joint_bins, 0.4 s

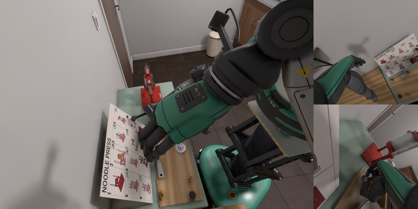R joints 55 24 -59 57 21 -103 104, 544 -305 24, -20 -4 -98, 12 -99 1, 8, tips 18 30 107, 18 62 108, 6 45 64, -10 41 58, -22 41 52. L joints 107 33 -51 88 67 -112 43, 512 155 562, 0 0 -100, -100 0 0, 96, tips 15 12 123, 21 -106 124, 4 -106 125, -13 -107 122, -28 -104 102. Torso joints 289. Base. Camera 553 306 837, -4 -66 -75, -98 17 -9

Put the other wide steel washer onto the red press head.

128 129 129 130 128 126 128 0 128 128 128 128 128 128 128 128 128 128 129 127 128 128 128 128 128 128 128 128 128 128 255 128 128 128 128 128 128 128 128 128 128 128 128 128 128 128 128 128 128 128
